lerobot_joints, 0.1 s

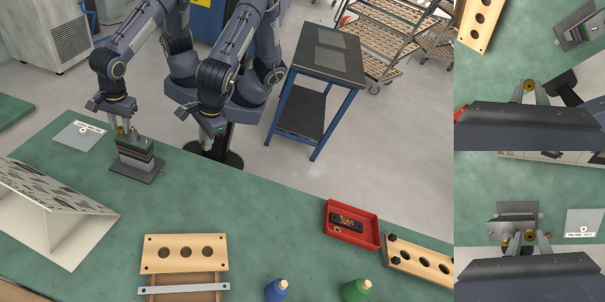R joints -41 50 -56 86 22 62 163, 524 -176 975, 0 0 -100, 7 -100 0, 32. L joints -45 44 -46 81 11 68 144, 519 109 1032, 0 0 -100, -63 -77 0, 22. Torso joints 535. Base. Camera 1032 253 1576, -68 -10 -73, -30 94 16
{"right_j1.pos": -41.2, "right_j2.pos": 50.0, "right_j3.pos": -55.8, "right_j4.pos": 85.8, "right_j5.pos": 22.1, "right_j6.pos": 61.6, "right_j7.pos": 163.3, "right_grip.pos": 29, "left_j1.pos": -45.4, "left_j2.pos": 44.4, "left_j3.pos": -46.2, "left_j4.pos": 80.7, "left_j5.pos": 11.3, "left_j6.pos": 68.5, "left_j7.pos": 144.1, "left_grip.pos": 20, "t1.pos": 534.6, "forward.pos": 0.0, "left.pos": 0.0, "turn_left.pos": 0.0}

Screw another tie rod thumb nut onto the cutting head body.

{"right_j1.pos": -41.1, "right_j2.pos": 49.9, "right_j3.pos": -55.6, "right_j4.pos": 85.8, "right_j5.pos": 21.9, "right_j6.pos": 61.4, "right_j7.pos": 162.5, "right_grip.pos": 35, "left_j1.pos": -45.4, "left_j2.pos": 44.4, "left_j3.pos": -46.2, "left_j4.pos": 80.7, "left_j5.pos": 11.3, "left_j6.pos": 68.5, "left_j7.pos": 144.1, "left_grip.pos": 0, "t1.pos": 534.6, "forward.pos": -0.1, "left.pos": 0.0, "turn_left.pos": 0.0}
